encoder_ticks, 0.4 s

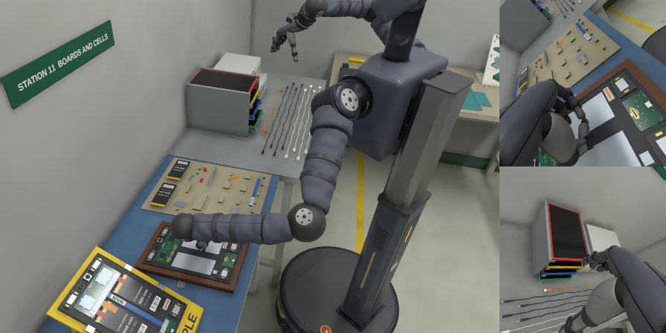R joints 109 27 -85 110 -106 93 -98, 504 -38 429, 0 0 -100, 100 0 0, 96, tips 15 -12 123, 21 106 124, 4 106 125, -13 107 122, -28 104 102. L joints -44 46 44 82 101 -82 -100, 213 566 46, 3 -3 -100, -56 83 -4, 1, tips 17 -34 106, 19 -56 108, 6 -45 62, -10 -43 56, -22 -42 51. Torso joints 738. Base. Camera -428 1020 957, 57 -55 -61, -67 -74 5
3288,2355,1085,3302,842,3103,933,96,15,-12,123,21,106,124,4,106,125,-13,107,122,-28,104,102,1552,2573,2550,2975,3192,1113,914,1,17,-34,106,19,-56,108,6,-45,62,-10,-43,56,-22,-42,51,738,0,0,2048

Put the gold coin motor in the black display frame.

3287,2355,1084,3301,840,3102,933,96,15,-12,123,21,106,124,4,106,125,-13,107,122,-28,104,102,1498,2539,2604,2889,3204,1064,783,0,18,-39,104,20,-51,106,6,-44,63,-10,-43,55,-21,-41,52,739,0,0,2048
